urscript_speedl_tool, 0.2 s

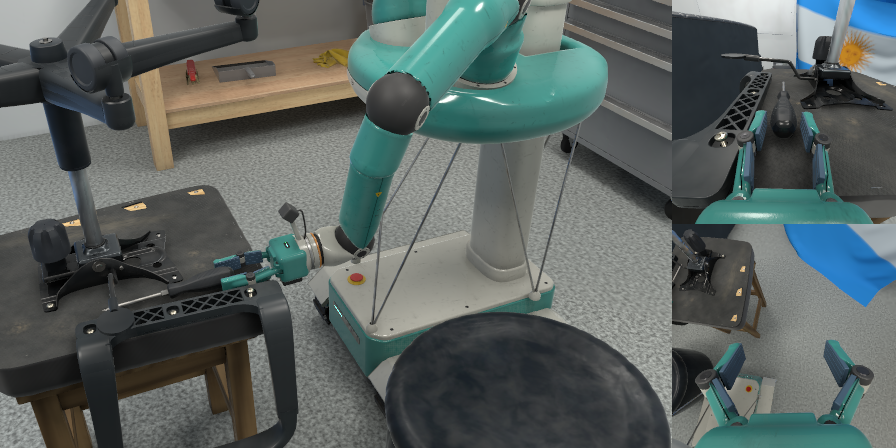R -280 377 1518, -55 75 -36, -56 -1 83, 96. L -193 686 929, -93 6 -36, -36 0 93, 44. Camera 1284, -1 53 85, 100 1 0

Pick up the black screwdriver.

speedl(in_tool([0.000, 0.000, 0.000, 0.00, 0.00, 0.00]), a=5) # right
rq_move(0) # right
speedl(in_tool([-0.006, 0.000, 0.044, -0.02, 0.05, -0.02]), a=5) # left
rq_move(139) # left
